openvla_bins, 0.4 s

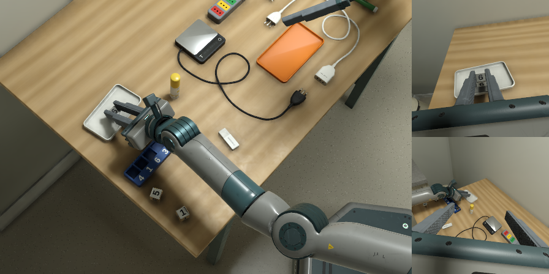R 171 -310 1301, -86 26 44, -7 -92 39, 128. L -233 -68 1535, -69 -26 68, 62 -70 36, 24. Camera 1409, 6 -42 -90

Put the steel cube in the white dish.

128 128 128 128 128 128 255 128 128 128 129 127 129 97
